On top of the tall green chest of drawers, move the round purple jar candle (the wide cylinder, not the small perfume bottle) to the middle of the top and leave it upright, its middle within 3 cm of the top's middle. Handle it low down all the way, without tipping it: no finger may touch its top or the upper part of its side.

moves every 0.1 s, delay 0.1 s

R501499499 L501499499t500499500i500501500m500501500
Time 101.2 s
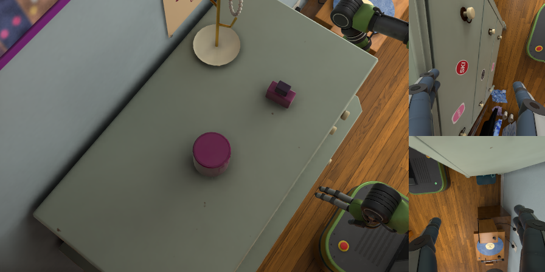C570 R610814429500600500419500559126t500425646i512574647m488574647e661728392 L591814306461588528571548448126t500575645i512426647m488426647e670752248

L501495498501498500500t500491500i500509500m500509500
L502487495504496501500t500488500i500512500m500512500
L501476492507492501500t500489500i500511500m500511500
L500466490510489502500t500496501i500503501m500503501
L496460491512486501500t500483502i500513502m500513502
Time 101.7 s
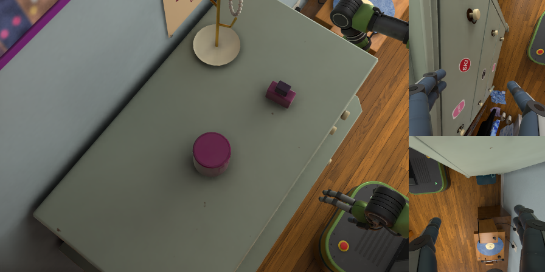C570 R610814429500600500419500559126t500425646i512574647m488574647e661727392 L591809305459586530573551455108t500563646i512438647m488438647e672751248

L492456493513484501500t500495501i500504501m500504501
L486455496514483501500t500482501i500514501m500514501
L482456497514482501500t500506498i500496498m500496498
L479458498515482501500t500494499i500504499m500504499
L477459498515483501500t500511498i500493498m500493498
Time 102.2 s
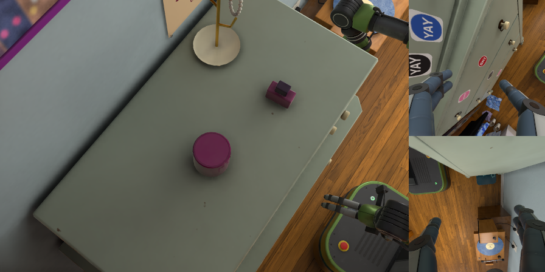C570 R610814429500600500419500559126t500425646i512574647m488574647e661727392 L586790302450579536580558485089t500552647i512446648m488446648e678750250

L476461497515483501500t500507499i500495499m500495499
L476462495516484500500
L477462493517484500500
L478462492517484500500
L479462491517485501500
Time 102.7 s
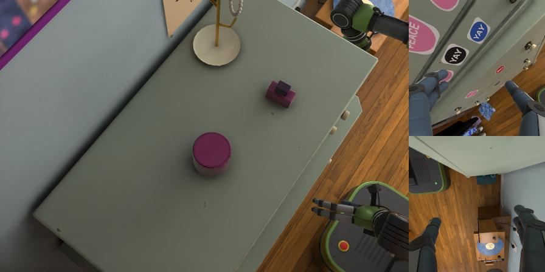C570 R610814429500600500419500559126t500425646i512574647m488574647e661727392 L575773301440570539580557519102t500560646i512441647m488441647e675751257

L480463489517485501500
L481462487518486501500
L481460486519487501500
L481458485519487501500
L480456485519488501500
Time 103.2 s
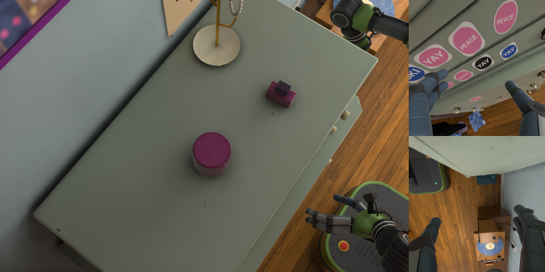C570 R610814429500600500419500559126t500425646i512574647m488574647e661727392 L566756296431559543572549549102t500560646i512441647m488441647e670753263

L481452484520489501500
L480448483521490501500
L480444483521492501500
L479442483520494501500
L475442486519496500500
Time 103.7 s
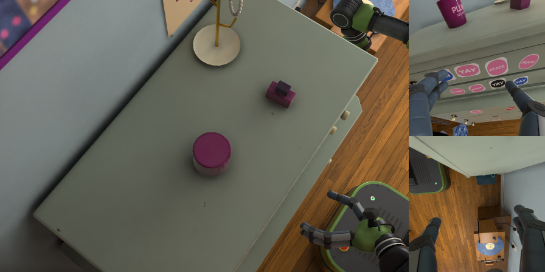C570 R610814429500600500419500559126t500425646i512574647m488574647e661727392 L557734290424545547563530572102t500560646i512441647m488441647e658755265

L470445490518499498500
L461453498515501496500
L452463507511502495500
L446475517507502494500
L443485525505502494500
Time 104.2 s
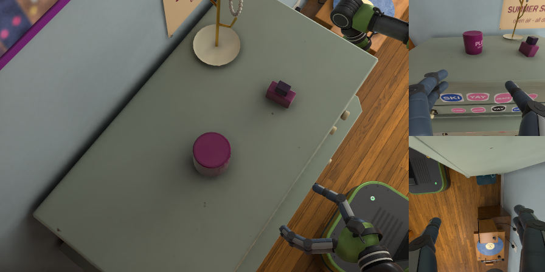C570 R610814429500600500419500559126t500425646i512574647m488574647e661727392 L538713289426538556563509577102t500560646i512441647m488441647e626752258

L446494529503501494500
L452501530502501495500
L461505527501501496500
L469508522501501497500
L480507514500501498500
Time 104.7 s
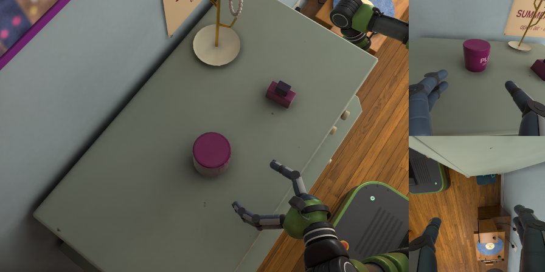C570 R610814429500600500419500559126t500425646i512574647m488574647e661728392 L517713301431542560566501575102t500560646i512441647m488441647e609746260

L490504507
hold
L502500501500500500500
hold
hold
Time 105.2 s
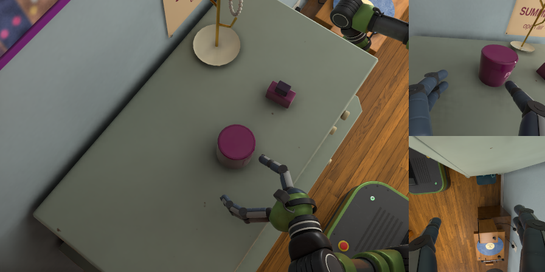C570 R610814429500600500419500559126t500425646i512574647m488574647e661728392 L514714303432542560566500575102t500560646i512441647m488441647e607745260

L504505506
L507510514
L508516527
L506517537
L498513539
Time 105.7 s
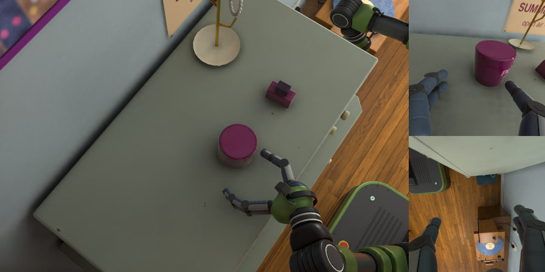C570 R610814429500600500419500559126t500425646i512574647m488574647e661728392 L516718309432542560566500575102t500560646i512441647m488441647e610747262

L490508535
L486502525
L487501517
L492499508
hold
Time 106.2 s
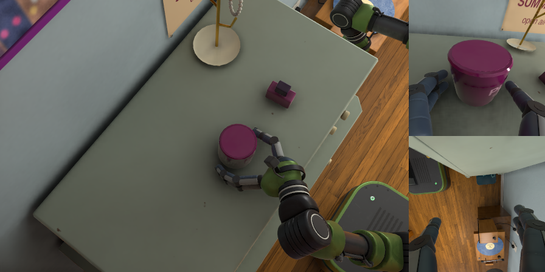C570 R610814429500600500419500559126t500425646i512574647m488574647e661728392 L511721321432542560566500575102t500560646i512441647m488441647e609746267

hold
hold
hold
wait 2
L502499499
hold
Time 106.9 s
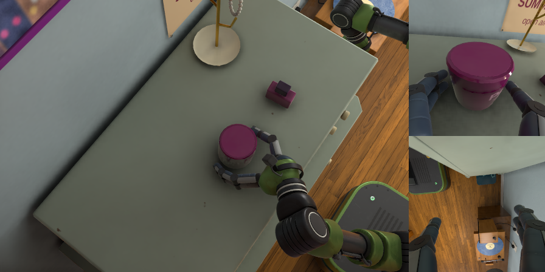C570 R610814429500600500419500559126t500425646i512574647m488574647e661728392 L511721322432542560566500575102t500560646i512441647m488441647e608746267

hold
Lt500496500i500505500m500505500
L502499500
Lt500496500i500505500m500505500
Lt500496500i500505500m500505500
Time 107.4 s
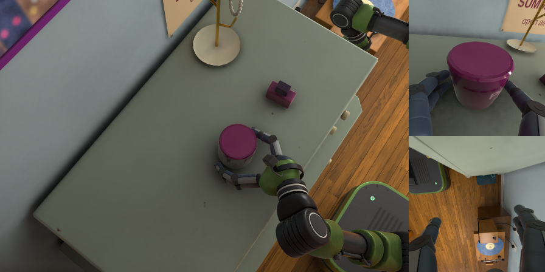C570 R610814429500600500419500559126t500425646i512574647m488574647e661728392 L511721322432542560566500575095t500557646i512445647m488445647e609746267

Lt500496500i500505500m500505500
Lt500496500i500505500m500505500
Lt500496500i500505500m500505500
Lt500496500i500505500m500505500
Lt500496500i500505500m500505500
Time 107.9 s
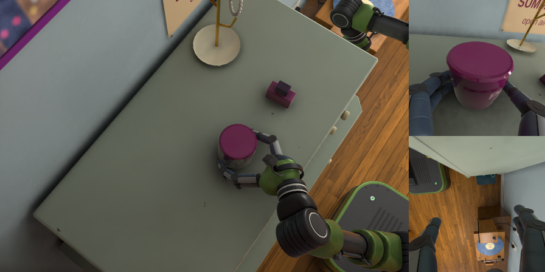C570 R610814429500600500419500559126t500425646i512574647m488574647e661728392 L511721322432542560566500575083t500552646i512451647m488451647e609746267

Lt500496500i500505500m500505500
Lt500496500i500501500m500505500
Lt500496500m500501500
Lt500497500i500503500m500503500
Lt500489500i500510500m500509500
Lt500482498i500516499m500515499
Lt500480497i500517498m500517498
Lt500479497i500518498m500518498
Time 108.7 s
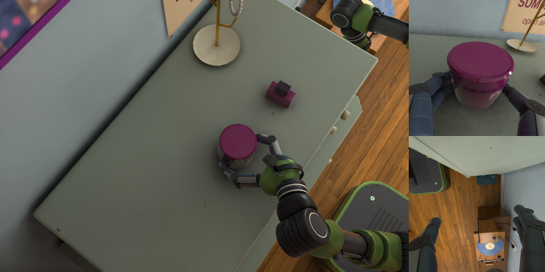C570 R610814429500600500419500559126t500425646i512574647m488574647e661728392 L511721322432542560566500575074t500546646i512455647m488456647e609746267

hold
Li500518498
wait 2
L502496500
L501493501
L498489505
L494487510
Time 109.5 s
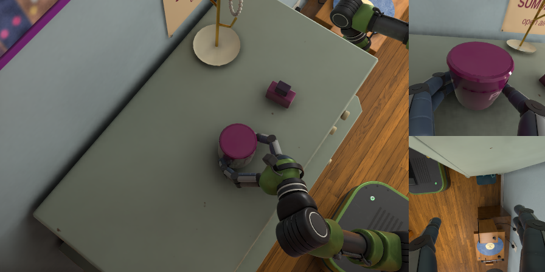C570 R610814429500600500419500559126t500425646i512574647m488574647e661728392 L511720322432542560566500575073t500546645i512455647m488456647e608745268

L489489517
L484491523
L481496527
L480500527
L484505523
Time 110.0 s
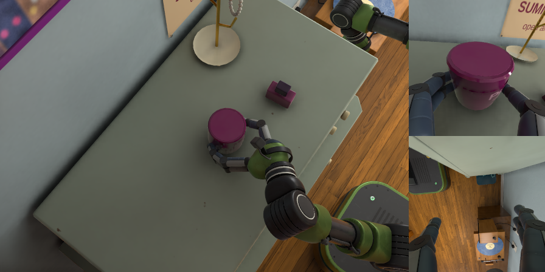C570 R610814429500600500419500559126t500425646i512574647m488574647e661728392 L504717331432543560566500575073t500546645i512455647m488456647e602742271

L489508517
L495508510
L499507504
L501504500
hold
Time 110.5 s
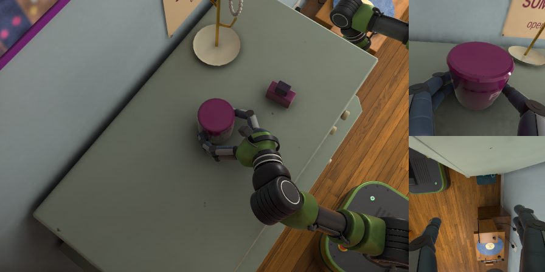C570 R610814429500600500419500559126t500425646i512574647m488574647e661728391 L500721336432542560566500575073t500546645i512455647m488456647e600740274

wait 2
Lt500490500i500509500m500509500
Lt500501500i500500501m500500501
Lt500502500i500498500m500498500
L501500500t500502500i500497500m500497500
Lt500503500i500496500m500496500
Lt500507500i500493500m500493500
Lt500510500i500491500m500488500
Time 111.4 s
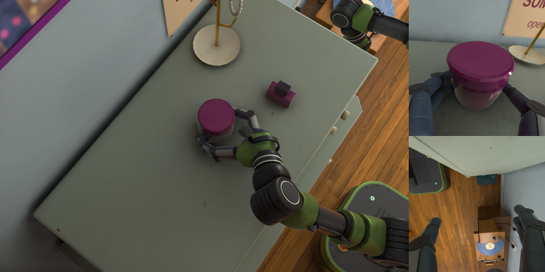C570 R610814429500600500419500559126t500425646i512574647m488574647e661728392 L500721336432542560566500575082t500551645i512450647m488452647e600740274

Lt500508500m500487499
Lt500504500m500489499
hold
L505499497m500498500
L511498492m500503500
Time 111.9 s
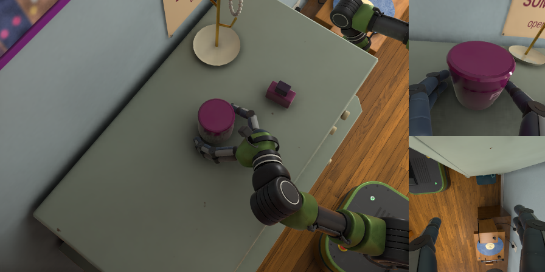C570 R610814429500600500419500559126t500425646i512574647m488574647e661728392 L499721336432542560566500575099t500558645i512444647m488439646e600740274

L520496484m500504500
L530493474m500504500
L539489467
L544484463
L544481463
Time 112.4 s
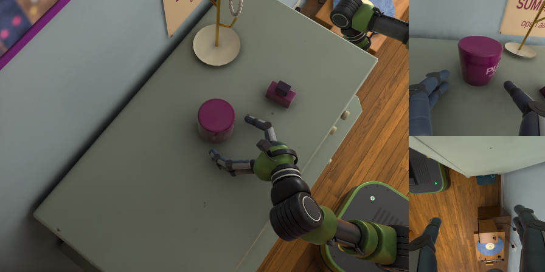C570 R610814429500600500419500559126t500425646i512574647m488574647e661728392 L512718325432542560566500575098t500558645i512444647m488442646e608745269

L541479466
L533481473
L523485481
L514490488
hold
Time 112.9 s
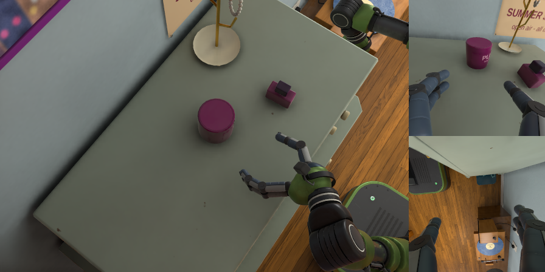C570 R610814429500600500419500559126t500425646i512574647m488574647e661728392 L524712315432542560566500575098t500558645i512444647m488443646e613748265

hold
hold
hold
hold
hold
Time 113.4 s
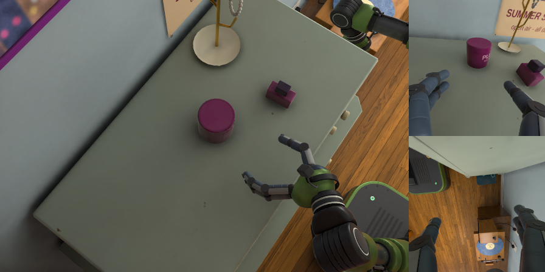C570 R610814429500600500419500559126t500425646i512574647m488574647e661728392 L525711314432542560566500575098t500558645i512444647m488443646e613748265

L502499500
hold
hold
hold
hold
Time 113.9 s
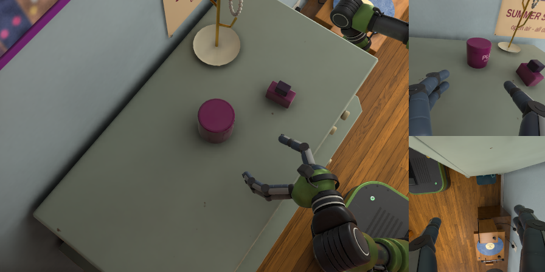C570 R610814429500600500419500559126t500425646i512574647m488574647e661728392 L525711314432542560566500575098t500558645i512444647m488443646e613748265

done
